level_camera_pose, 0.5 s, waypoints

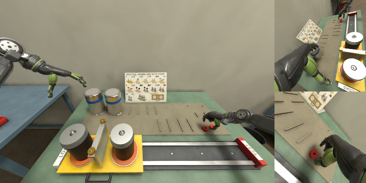R 501 554 401, 0 100 1, -26 -1 96, 35, tips 15 12 124, 15 81 125, 6 44 75, -10 40 66, -21 39 60. L -331 251 369, 15 97 -19, -77 -1 -64, 96, tips 15 24 116, 21 -118 116, 4 -119 118, -13 -119 114, -28 -116 94. Base. Head 0 34. Camera 621, 0 57 82, 100 0 0
R625639350500600501474499596035t500500500i500500500m500500500r500500500l500500500 L417563342515597481423499436096t500500500i500500500m500500500r500500500l500500500 B500500500 E500500

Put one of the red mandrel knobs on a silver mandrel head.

R626650350 Lt500499500m500499499 E501500
